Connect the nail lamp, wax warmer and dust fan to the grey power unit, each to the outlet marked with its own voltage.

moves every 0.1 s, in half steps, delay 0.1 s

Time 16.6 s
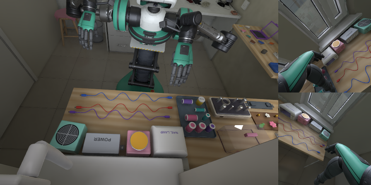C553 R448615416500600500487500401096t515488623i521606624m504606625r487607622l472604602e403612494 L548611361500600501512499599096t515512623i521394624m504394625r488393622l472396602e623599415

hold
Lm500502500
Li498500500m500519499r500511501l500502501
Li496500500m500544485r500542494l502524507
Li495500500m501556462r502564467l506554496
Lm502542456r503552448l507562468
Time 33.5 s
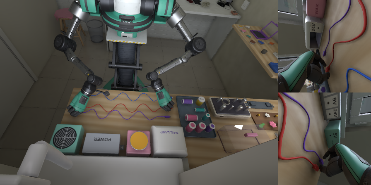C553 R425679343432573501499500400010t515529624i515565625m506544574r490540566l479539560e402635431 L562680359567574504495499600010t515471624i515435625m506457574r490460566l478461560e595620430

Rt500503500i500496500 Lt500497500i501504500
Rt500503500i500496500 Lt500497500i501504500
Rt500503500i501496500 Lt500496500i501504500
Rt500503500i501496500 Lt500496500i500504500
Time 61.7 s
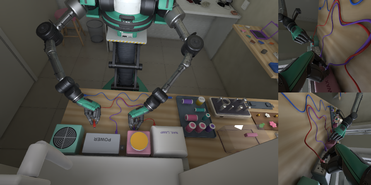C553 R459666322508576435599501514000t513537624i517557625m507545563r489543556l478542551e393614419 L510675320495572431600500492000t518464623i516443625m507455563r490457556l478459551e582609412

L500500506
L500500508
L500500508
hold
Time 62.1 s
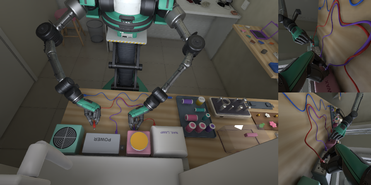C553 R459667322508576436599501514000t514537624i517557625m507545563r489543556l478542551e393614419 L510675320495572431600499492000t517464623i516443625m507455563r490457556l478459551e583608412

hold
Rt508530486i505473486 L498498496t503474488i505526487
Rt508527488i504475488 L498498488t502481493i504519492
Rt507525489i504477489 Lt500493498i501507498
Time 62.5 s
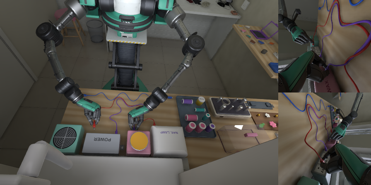C553 R459666322508576435599501514000t516537624i516557625m507545563r489543556l478542551e393614419 L510676320495572431600499492000t517464623i517444625m507455563r490457556l478459551e583608412

Rt505524490i504479490 Lt498500500i498500500
Rt502523491i503479491 L500504502t497501500i493499500
Rt500522491i504480491 L500500504t499502500i498499499
Ri503480492 L500498506t499502499i499498499
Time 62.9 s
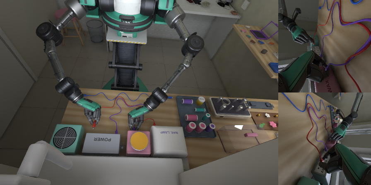C553 R459667322508576435599501514000t520537625i519558625m507545563r489543556l478542551e393614419 L510675320495572431600499492003t517466624i517441626m507455563r490457556l478459551e582609412

Rt500521492i499479491 L500494508t499506499i498494499m500500502r500501501l500501501
Rt504521492 L500484510t499506500i498493500m500500503r500502504l500501504
Rt504520492i503480491 L500476512500498500500t499505501m500501507r500501503l500501503
Ri504480492 L501476516500492500500m500501504r500501507l501502503
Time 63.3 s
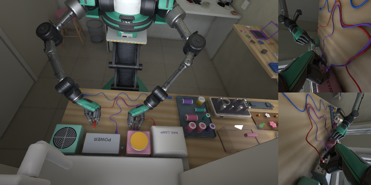C553 R459666322508576435599501514000t518537624i516558625m507545563r489543556l478542551e392614419 L510673321495572431600499493011t516472623i515435625m507455565r490459559l478460554e584607412

L501480520500486500500m500503505l501502503
L501484526502484500500m499501504l501501503
L505486532502484502500r500500502
L509486532502482502500r500500502l501500502
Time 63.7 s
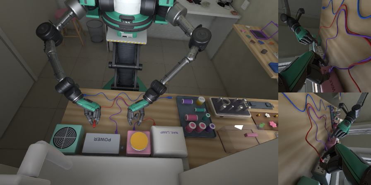C553 R459666322508576435599501514000t518537624i520558626m507545563r489543556l478542551e393614419 L510669326502572431600499502012t515473624i515434625m506458571r490460564l479461557e587597412

L513484530500480500500m500499502
L519484535500474500500e529550543
L528486545500468500500l500499501
Rt502520493i500479491 L538488551500464500500m500499501
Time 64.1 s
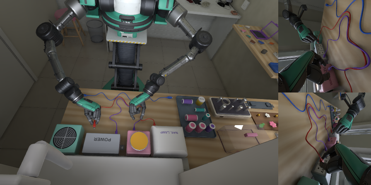C553 R459666322508576435599501514000t518537624i520558626m507545563r489543556l478542551e393614419 L514666334513573433598500518013t515473624i515433625m506457573r490460566l479462559e594605419

L544492549500462500500
L548500548500460500500
Rt505519492i496478489 L548502546500462500500
L550502546500462500500
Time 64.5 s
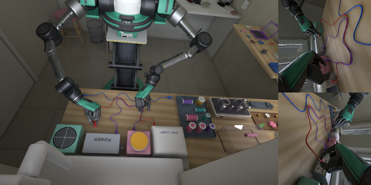C553 R459666322508576435599501514000t514538624i525557626m507545563r489543556l478542551e393614419 L524665344530573439589500545013t515473624i515433625m506456574r490460566l479461560e600612429

Rt509519493 L550502546500462500500
Rt508521492i502482493 L550504546500462500500
L550506544502462500500
Rt500522491i503484493 L550506544502460500500
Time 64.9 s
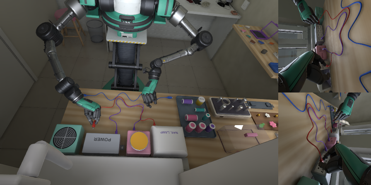C553 R459666322508576435599501514000t522536625i516557625m507545563r489543556l478542551e393614419 L536665354545573449574501567013t515473624i515433625m506456574r490460566l479461560e604613436

Rt497520492i503482492 L548504544502460500500
L550506546502462498500
L550506546502462498500
L550506544502462500500
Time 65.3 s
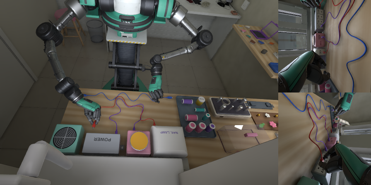C553 R459666322508576435599501514000t521538624i516558625m507545563r489543556l478542551e393614419 L547666364557574464552501585013t515473624i515433625m506456574r490460566l479461560e606614441

Rt497519493i504480492 L552508544502462500500
L551512542502462500500e506496510
L549520542504462500500
L545526533504462498500
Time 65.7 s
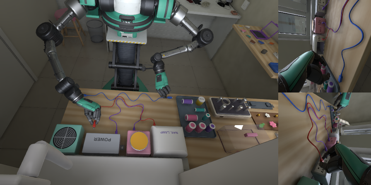C553 R459666322508576435599501514000t518537625i519558626m507545563r489543556l478542551e393614419 L558668374564574481527502596013t515473624i515433625m506456574r490460566l479461560e608614444

Ri500479491 L533534519502462500500
L518532507502466500500
Rt505519493 L508526500502474500500
L504516498502484500500
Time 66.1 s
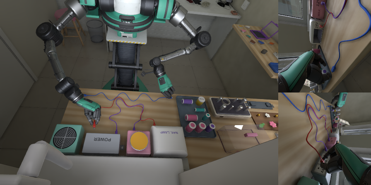C553 R459666322508576435599501514000t515537625i516558625m507545563r489543556l478542551e392614419 L564674378567574499501500600013t515473624i515433625m506456574r490460566l479461560e606617444

hold
hold
hold
R500508498496500498500
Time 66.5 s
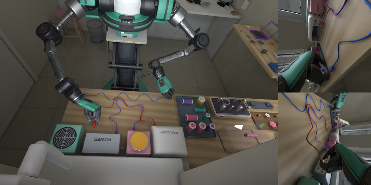C553 R459666322508576435599501514000t517537625i516558625m507545563r489543556l478542551e392614419 L564675378567575503496500600013t515473624i515433625m506456574r490460566l479461560e604620442

R498516496494502498500t501520492i503480492
R498524494490504498500
R498528492488506498500
R500526490488504498500
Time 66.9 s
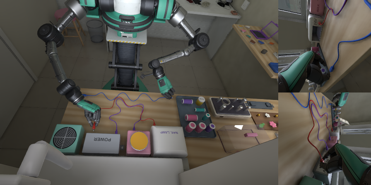C553 R458670320508572431599500512000t517537625i516558625m507545563r489543556l478542551e393616420 L564675378567575503497500600013t515473624i515433625m506456574r490460566l479461560e604620442

R500520488492502500500
R498512488496502500500
R500504490
R500500492498500500500
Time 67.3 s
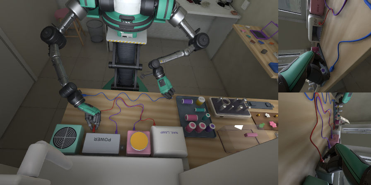C553 R458674318507569428600500510000t517537625i516558625m507545563r489543556l478542551e395619421 L564675378567575503497500600013t515473624i515433625m506456574r490460566l479461560e604620442

R500498490
R500500490
R500498490t500519492i504480491
R500498490
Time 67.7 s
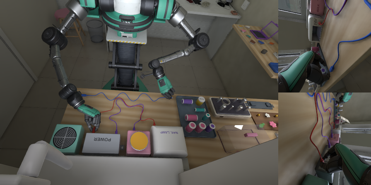C553 R458674316507568427600501510000t517537625i516558625m507545563r489543556l478542551e396620420 L564675378567575503497500600013t515473624i515433625m506456574r490460566l479461560e604620442

R500498488
R502500490
hold
hold
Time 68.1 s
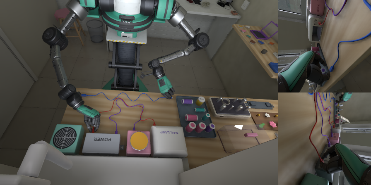C553 R458674315507568427600501510000t517536624i521557625m507545563r489543556l478542551e398620419 L564675378567575502497500600013t515473624i515433625m506456574r490460566l479461560e604620442

R502500498
R500498502
hold
Rt501520493
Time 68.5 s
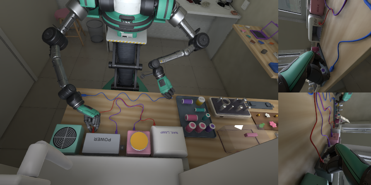C553 R457673315507568427600501510000t517536624i520557625m507545563r489543556l478542551e397620419 L564675378567575503497500600013t515473624i515433625m506456574r490460566l479461560e604620442

R500500498
R502500496
hold
Rt502520493
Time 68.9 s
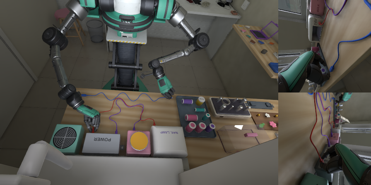C553 R457673315507568427600501510000t517536624i521557625m507545563r489543556l478542551e397620419 L564675378567575503497500600013t515473624i515433625m506456574r490460566l479461560e604620442

hold
L500500500
Rt503524490i500477489
R502500498500508500500t505532485i502470484
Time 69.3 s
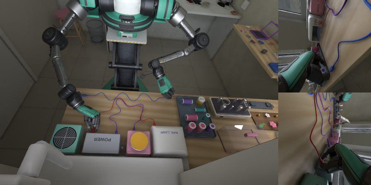C553 R457673315507568427600501510000t517536625i520557625m507545563r489543556l478542551e397620419 L564675378567575503497500600013t515473624i515433625m506456574r490460566l479461560e604620442

R502498500500514500500t505533484i503469483
R502498498500514500500i506470484
R500498498500512500500e494484496
R498498496
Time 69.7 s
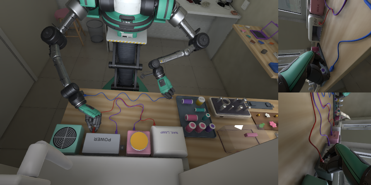C553 R458673315501569427600501502000t518537624i516557625m507545563r489543556l478542551e396619419 L564675378567575503497500600013t515473624i515433625m506456574r490460566l479461560e604620442

R498498492
hold
R496500490t502533484
hold
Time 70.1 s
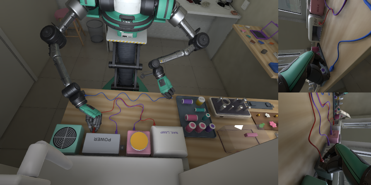C553 R458673315500569427600501500000t519537624i516557625m507545563r489543556l478542551e396617419 L564675378567575503497500600013t515473624i515433625m506456574r490460566l479461560e604619442

hold
R492502492492494500500
R490504492488488500500
R490506490490488500500
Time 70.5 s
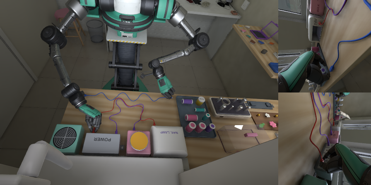C553 R458673315502567425600501503000t519537624i516557625m507545563r489543556l478542551e396618419 L564675378567575502497500600013t515473624i515433625m506456574r490460566l479461560e604619442

R492504486494492498500
R493502484
R493500482t500533484
R493500480498502502500
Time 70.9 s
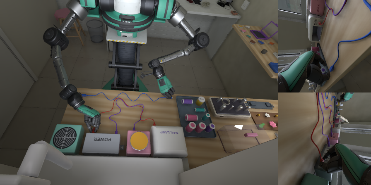C553 R458674314507564424600500509000t519537624i516557625m507545563r489543556l478542551e397621420 L564675378567575502497500600013t515473624i515433625m506456574r490460566l479461560e604619442

R495502482
hold
hold
Rt499532484i506469483
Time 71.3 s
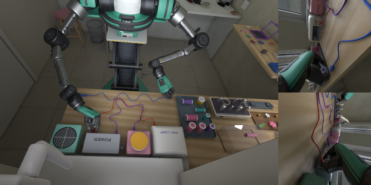C553 R458674314506564424600501509000t519537624i516557625m507545563r489543556l478542551e398621420 L564675378567575502497500600013t515473624i515433625m506456574r490460566l479461560e604619442

hold
R494500486
R496502492
R498502500
R498502506
R500502510
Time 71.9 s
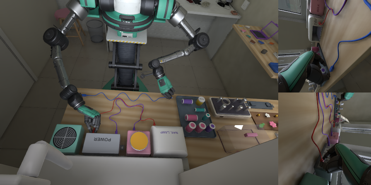C553 R458674314506564423600501508000t518537624i517558625m507545563r489543556l478542551e398621420 L564675378567575503497500600013t515473624i515433625m506456574r490460566l479461560e604619442

hold
hold
hold
R502498496
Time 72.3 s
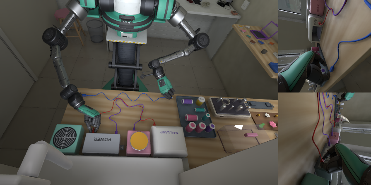C553 R458674314505564423600501508000t515538624i516558625m507545563r489543556l478542551e397621421 L564675378567575503497500600013t515473624i515433625m506456574r490460566l479461560e604619442

R502498490t502524490i504475488
Rt500509497i501491497
Rt499500500i500501500
R500500498t499499500
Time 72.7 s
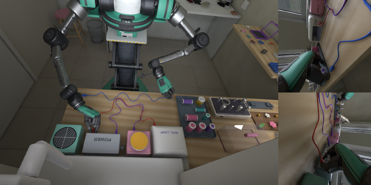C553 R458674314506564423600501508000t516537624i517558625m507545563r489543556l478542551e398621420 L564675378567575502497500600013t515473624i515433625m506456574r490460566l479461560e604619442

R500500502t499498500i500501500
R500498506t500498500i500502500
R500494508t500493500i499505500m500500502r500499501l500499501
R500484510t500492500i499508500r500499502
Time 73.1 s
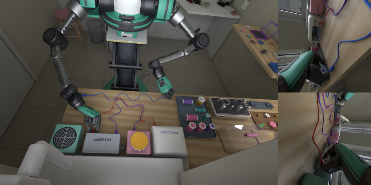C553 R458674314506564423600501508004t515534625i517561625m507545563r489543556l478542551e397621421 L564675378567575503497500600013t515473624i515433625m506456574r490460566l479461560e604619442

R500476514500502500500t500494500i499505500m500499507r500498506l501498505
R499476518500510500500i499502500m500499504r500499504l501499504
R499480524502518498500m499499508r501497504l501498504
R499480532502524498500m499499504r500499505l501499503
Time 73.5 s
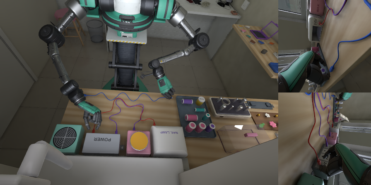C553 R457669317502564423600501503013t515527625i515567625m507544568r490541561l478540555e393618422 L564675378567575503497500600013t515473624i515433625m506456574r490460566l479461560e604619442

R499480538502526498500m500499504e471496525
R499480542502528496500m500500502e481530541
R492484546504534496500l500500502e490552552
R484484551504540498500r500500501e494552556
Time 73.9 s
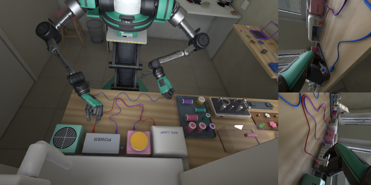C553 R457666326489565425599499484013t515527625i515567625m506543573r490540565l479539558e387618427 L564675378567575503497500600013t515473624i515433625m506456574r490460566l479461560e604619442

R478490553502542498500m500501501
R478494553502542498500
R476500553502540500500
R476502553502540500500
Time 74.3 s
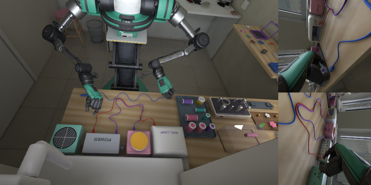C553 R452664338469567433590497456013t515527625i515567625m506544574r490540566l478538559e386627438 L564675378567575503497500600013t515473624i515433625m506456574r490460566l479461560e604619442

R476502553504542498500
R476504553504542498500
R476504553504540498500
R476506553504540500500
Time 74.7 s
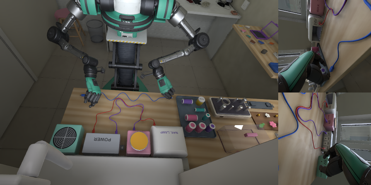C553 R446664349453569446573497432013t515527625i515567625m506544574r490540566l478538559e387633446 L564675378567575503497500600013t515473624i515433625m506456574r490460566l479461560e604619442

R476506553504540500500
R478506553504540500500
R476508553504540500500
R476514551506540498500
